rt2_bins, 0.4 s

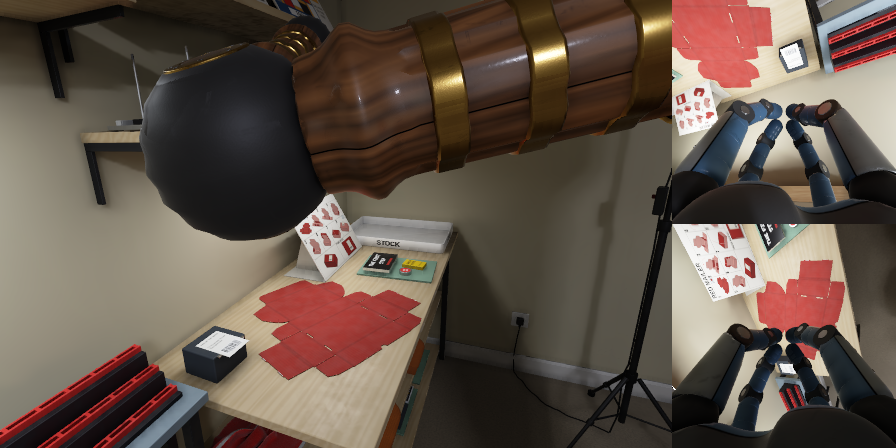R 734 -303 1294, 49 -13 -86, -46 80 -38, 14, tips 0 -17 179, 17 0 179, 0 17 179, -17 0 179. L 822 146 1294, 49 -6 -87, -47 82 -33, 14, tips 0 17 179, 17 0 179, 0 -16 178, -17 0 179. Base. Camera 271 629 1439, 60 -75 -29, -79 -61 -4

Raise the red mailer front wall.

0 128 129 99 128 128 128 237 128 128 128 128 128 128 128 128 128 128 128 128 127 128 99 128 128 128 237 128 128 128 128 128 128 128 128 128 128 128 128 128 128 128
